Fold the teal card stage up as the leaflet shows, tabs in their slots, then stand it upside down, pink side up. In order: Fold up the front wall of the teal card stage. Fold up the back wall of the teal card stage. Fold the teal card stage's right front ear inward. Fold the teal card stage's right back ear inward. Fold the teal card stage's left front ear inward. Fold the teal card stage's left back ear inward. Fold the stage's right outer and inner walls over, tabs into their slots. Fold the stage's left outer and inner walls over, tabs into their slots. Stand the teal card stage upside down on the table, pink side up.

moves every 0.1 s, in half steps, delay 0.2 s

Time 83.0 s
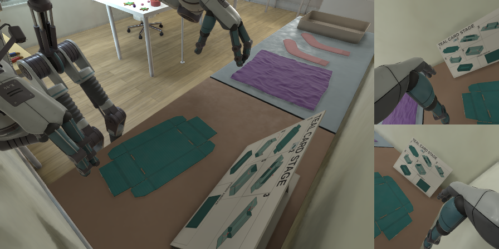C545 R438586315500600499588500452119t521486652i530630654m506630655e365624364 L526576403500600501412500547119t521514652i530370654m506370654e507574517

hold
B500501499
B500504497
B500508494
B500512490
B499516487
B499520484
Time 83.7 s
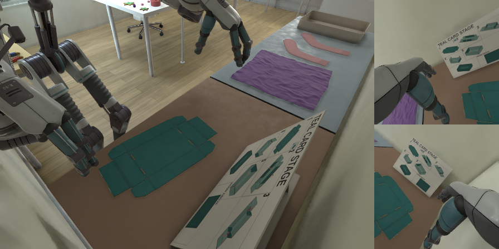C545 R437586315500600499588500452119t521486652i530630654m506630655e365624365 L526576403500600501412500548119t521514652i530370654m506370654e508574517

B499523481
B500527479
B500530476
B499533474
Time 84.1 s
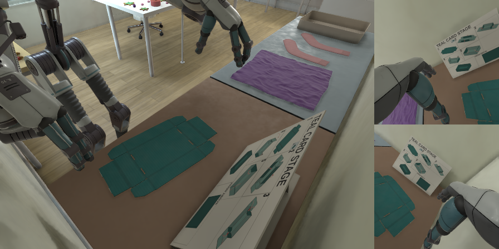C545 R434586319500600499585499448119t521486652i530630654m506630655e363624372 L526576403500600501414500552119t521514652i530370654m506370654e513574518

B499535472
B499537471
B500538469
B500539468
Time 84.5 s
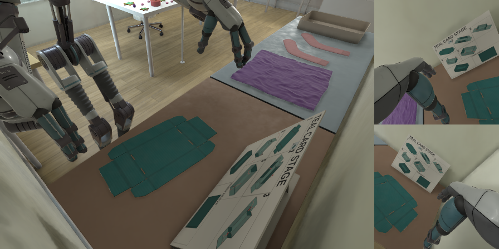C545 R429586326500600499581500442119t521486652i530630654m506630655e362624384 L527576403500600501418500558119t521514652i530370654m506370654e522574518

B500540467
B499541467
B499541467
B499541467
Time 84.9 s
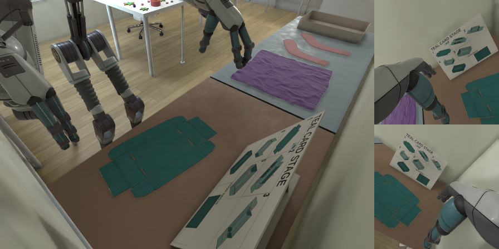C545 R423586335500600499576499435119t521486652i530630654m506630655e362624398 L528576402500600501424500565119t521514652i530370654m506370654e534574518

B500540468
B500539469
B500537470
B499535472
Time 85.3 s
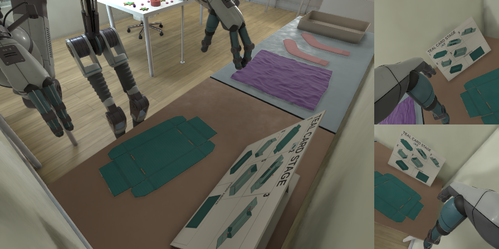C545 R418586345500600499569499428119t521486652i530630654m506630655e363624413 L529575402500600501430500572119t521514652i530370654m506370654e545574516

B499532474
B499529476
B500526478
B500524481
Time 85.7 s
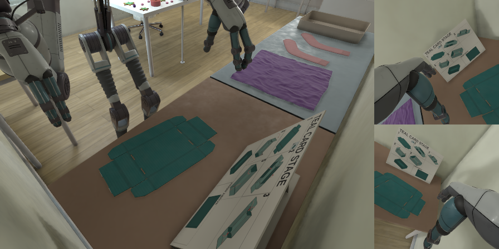C545 R415586353500600499563499423119t521486652i530630654m506630655e365624426 L530576402500600501436500577119t521514652i530370654m506370654e555574514

B500520484
B499516487
B499512490
B499508493
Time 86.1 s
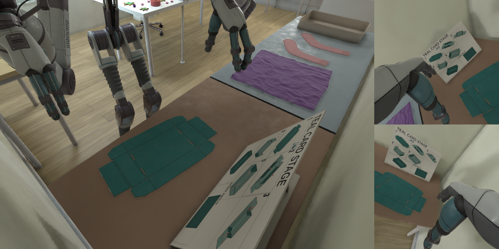C545 R413586359500600499559499419119t521486652i530630654m506630655e367624435 L530576401500600500441500581119t521514652i530370654m506370654e562574512

hold
hold
hold
hold
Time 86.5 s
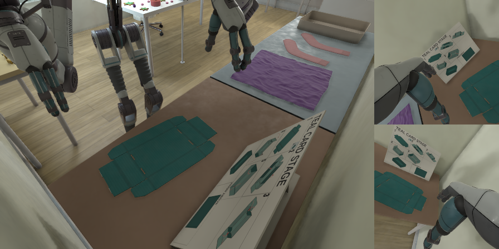C545 R411586362500600499557499418119t521486652i530630654m506630655e368624438 L530575401500600500443500582119t521514652i530370654m506370654e564574511

hold
hold
Re490498499
Re463492495
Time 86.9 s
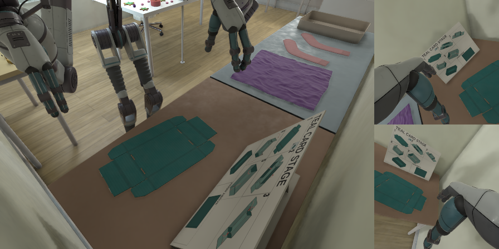C545 R411586362500600499557500418119t521486652i530630654m506630655e368624438 L530576401501600500443500582119t521514652i530370654m506370654e564574511

Re435486492
Re423480491
Re421476492
Re423474491
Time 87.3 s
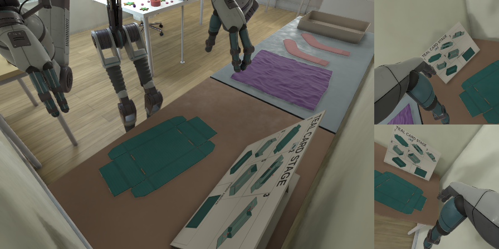C545 R412586362499600499557500418119t521486652i530630654m506630655e361623437 L530576401500600500443500582119t521514652i530370654m506370654e564574511

Re423470493
Re423466491
R498500500e423462491
Re425460491
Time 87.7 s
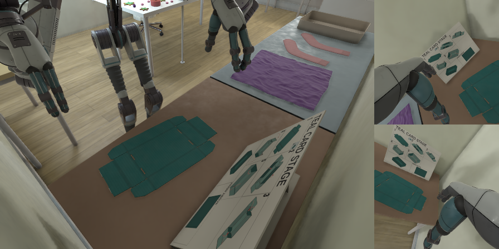C545 R411586362499600499557500418119t521486652i530630654m506630655e345617435 L530576401500600500443500582119t521514652i530370654m506370654e564574511

Re441466494
R500500500
hold
hold
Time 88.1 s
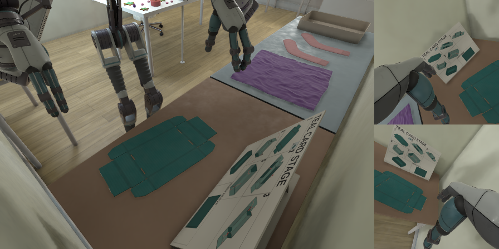C545 R411586362499600499557500418119t521486652i530630654m506630655e330609433 L530576401500600500443500582119t521514652i530370654m506370654e564574511

hold
hold
hold
Li499500500m500508500
Li496500500m500532494
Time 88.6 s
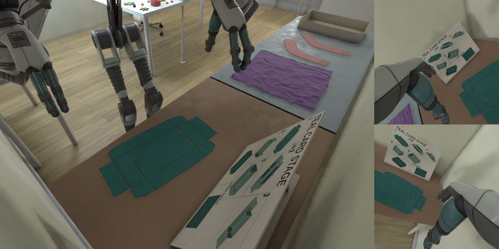C545 R411586362500600499557499418119t521486652i530630654m506630655e330609433 L530576401500600500443500582119t521514652i530370654m506370654e564574511

Li493500499m501561471
Li493500499m502562446
Lm502536453
Lm501512475
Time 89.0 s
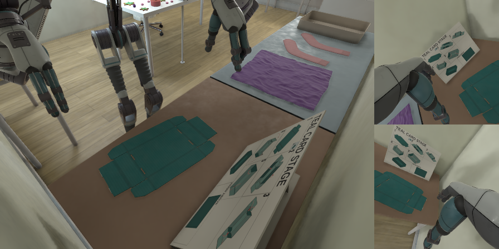C545 R411586362500600499557499418119t521486652i530630654m506630655e330609433 L530576401500600500443500582096t521514652i524371653m506423635e564574511

Lm501503491
Lm501501493
hold
hold
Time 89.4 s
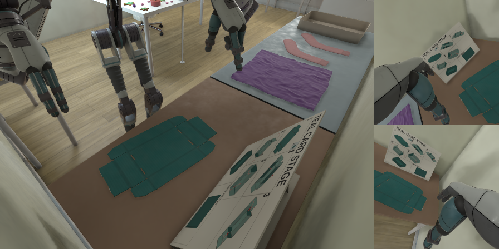C545 R411586362500600499557499418119t521486652i530630654m506630655e330609433 L530576401500600500443500582085t521514652i521371653m508446597e564574511

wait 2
Ri499500500m500497500
Ri497500500m500476497
Ri494500500m501442479
Ri493500499m502434450
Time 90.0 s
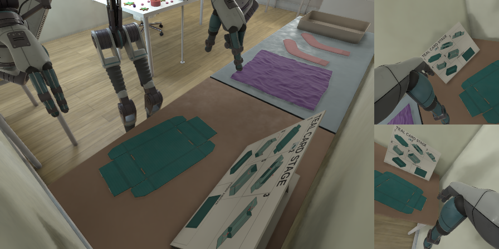C545 R411586362500600499557499418119t521486652i529630654m506627654e330609433 L530576401500600500443500582085t521514652i521371653m509446593e564574511

Rm502456446
Rm502484464
hold
Rm500499496
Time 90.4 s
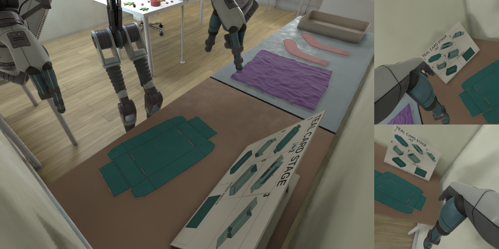C545 R411586362500600499557499418084t521486652i522626654m508556601e330609433 L530576401500600500443500582085t521514652i521371653m509446593e564574511

hold
Rm500500499
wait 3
R504502502t500502501i500497501 L494510497500508500500t500498501i500501501
R509506505t500505501i500494500 L487520491500518500500
R513510509500498500500t500509501i500491500 L481532488500528500500
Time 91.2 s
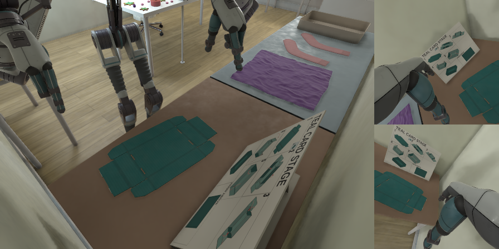C545 R411586362500600499557499418083t521486652i522625654m508554593e330609433 L530576401501600500443500582085t521514652i521371653m509446593e564574511

R517510510t500511501i500491500 L478538484500534500500
R519510512500496498500t500511501i500491500 L474544482500538500500
R519510512i500490500 L474542482500538500500
R517512512t500504499i500489496 L474542482500538502500
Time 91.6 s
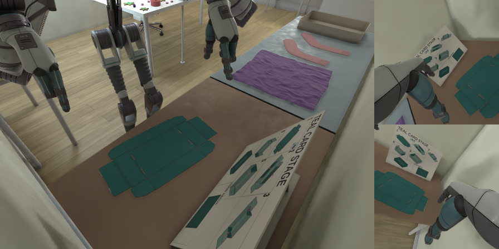C545 R414588364500600499558499418066t522498655i522614655m508554593e330610434 L525582398501600501461499592082t522512652i522374654m509446593e564576513

R517512510498498500500t500506499i501490490 L474542482500538502500
R519512510498496500500t500509499i502491485 L474544482498538502500
R519512510t500509498i502492485 L474544482498538500500
R517512512500498498500t500509492i501496492 L474544482500536500500
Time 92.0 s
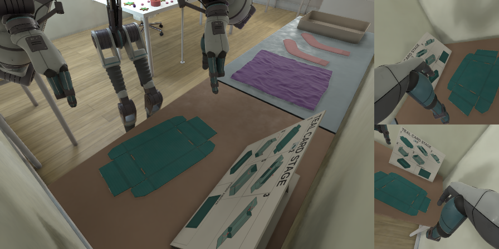C545 R418590366500600498560498420050t522506653i523598647m508554593e331611435 L520591394501600502487499599081t522512652i522374654m509446593e563579515

R517512510500498498500t502510485i501496496 L474542482500538502500
R517512510500496498500t502510483 L472544483500538502500
R519512510t501506492i500500499 L474544482500538502500e495502492
R519512512500498500500t499503501i500495499m500500498 L474544482500538500500
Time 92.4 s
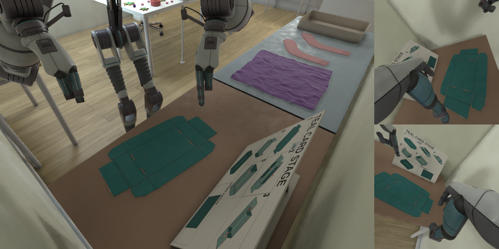C545 R422593368501600498561498421032t523520642i525591635m508554593e333613437 L515600391501600501514498599081t522512652i522374654m509446593e561581515

R519512512500498500500t500499500i500499500m500500499 L476542482500536500500
R517512512500496500500t501502495m500500501 L474542482500536502500
R517512510t500503497i500498499m500500499 L472542483500538502500
R517510510498498498500t500500497i500501500m500500501 L472542483500538500500
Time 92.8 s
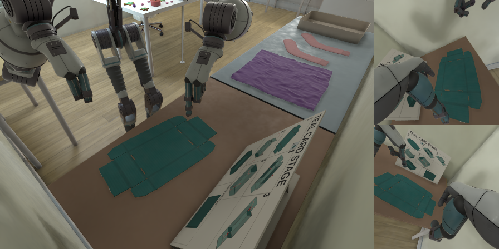C545 R426595371501600498563498422027t524524637i525589635m509554592e334614438 L509609387502600502540498592081t522512652i522374654m509446593e559582512

R517510510498498498500t500499500i500501500 L474544482500536500500
R519512512500496498500t500500499m500500501 L476548484500534500500
R519512512i500501501 L479554486500530500500
R517512512500498498500 L481560488500526500500
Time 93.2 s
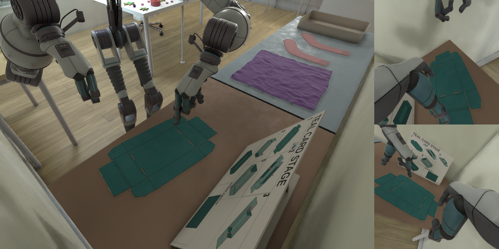C545 R429597373502600497564496423027t524525634i525589635m508554593e335615439 L504618383502600502563498578081t522512652i522374654m509446593e556583506

R517512510 L485564491500522500500
R515510509500498500500 L491562495500514500500
R511508507500498500500 L496556498
R506504503 L500534500
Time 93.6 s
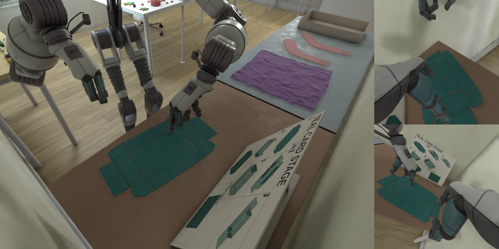C545 R433600375503600497565496424026t524526633i525590636m508554593e336617441 L500630381502600501576498565081t522512652i522374654m509446593e551586502

R502502502
hold
hold
L502514502
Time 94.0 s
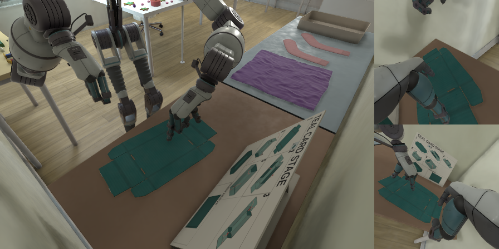C545 R434600376503600497566496425026t524526633i525590636m508554593e337617441 L500636381502600501576498564081t522512652i522374654m509446593e549589502

L504526502
L504534504
L502530502
L500526500
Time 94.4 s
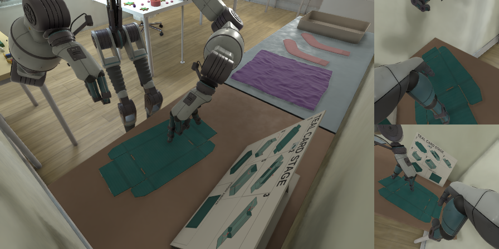C545 R434601376503600497566496425026t524526633i525590636m508554593e337617441 L501640381502600501576498565081t522512652i522374654m509446593e548590502

L500520500
L500510500
hold
hold
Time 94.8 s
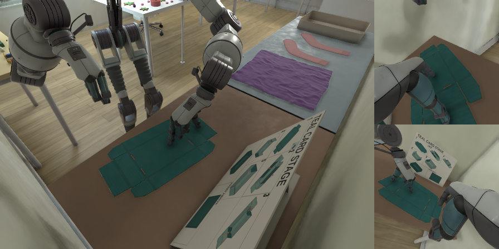C545 R434600376503600497566496425026t524526633i525590636m508554593e337617441 L501644381502600501576498565082t522512652i522374654m509446593e547592503

L500508500
L500512500i500498499
L500512500i500497499
hold
